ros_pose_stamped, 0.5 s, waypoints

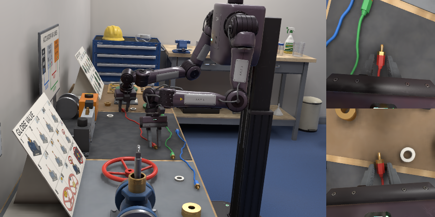R 546 -258 14, 8 -30 -95, -97 -23 -1, 29. L 418 264 15, -7 30 -95, 97 23 1, 29. Base. Camera 578 1831 627, -11 -95 -28, -99 10 5
right_pose: {position: {x: 0.5459, y: -0.2580, z: 0.0144}, orientation: {x: 0.773, y: -0.615, z: 0.126, w: 0.096}}
right_gripper: {position: 0.0293}
left_pose: {position: {x: 0.4178, y: 0.2635, z: 0.0145}, orientation: {x: -0.611, y: -0.776, z: -0.098, w: 0.119}}
left_gripper: {position: 0.0285}
base: {forward: 0.0000, left: 0.0000, turn_left: 0.000}

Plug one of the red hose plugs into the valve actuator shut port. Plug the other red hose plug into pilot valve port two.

right_pose: {position: {x: 0.5454, y: -0.2582, z: 0.0117}, orientation: {x: 0.773, y: -0.614, z: 0.122, w: 0.100}}
right_gripper: {position: 0.0011}
left_pose: {position: {x: 0.4180, y: 0.2628, z: 0.0100}, orientation: {x: -0.611, y: -0.776, z: -0.098, w: 0.120}}
left_gripper: {position: 0.0000}
base: {forward: -0.0001, left: 0.0001, turn_left: 0.000}
